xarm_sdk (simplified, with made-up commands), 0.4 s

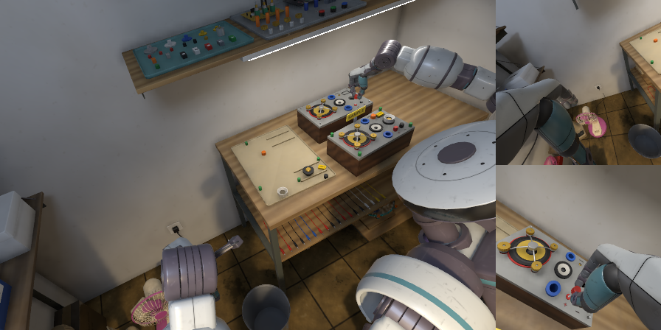R 711 -624 173, -1 1 -100, 95 -30 -1, 3, tips 21 42 153, 24 75 155, 9 56 78. L 513 456 293, 0 0 -100, -100 0 0, 119, tips 21 14 152, 30 -130 154, 6 -130 154. Base. Camera 130 503 944, 59 -42 -69, -69 -71 -16
right.set_servo_cartesian([710.8, -624.1, 173.5, -179.3, -0.3, 72.7])
right.set_gripper_position(23)
right.move_thumb(21.1, 41.6, 153.4)
right.move_index(23.7, 74.8, 155.0)
right.move_middle(9.1, 55.7, 78.3)
left.set_servo_cartesian([513.0, 455.9, 292.6, 180.0, 0.0, -90.0])
left.set_gripper_position(850)
left.move_thumb(21.4, 13.5, 151.9)
left.move_index(29.9, -129.6, 153.6)
left.move_middle(5.8, -130.1, 154.5)
base.move(0.0, 0.0, 0.0)

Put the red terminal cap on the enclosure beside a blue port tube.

right.set_servo_cartesian([710.5, -627.9, 155.1, -180.1, -0.2, 72.2])
right.set_gripper_position(0)
right.move_thumb(22.8, 49.7, 151.4)
right.move_index(24.8, 67.1, 153.0)
right.move_middle(9.1, 55.8, 78.1)
left.set_servo_cartesian([512.9, 456.1, 292.6, 180.0, 0.0, -90.0])
base.move(0.1, 0.1, 0.0)
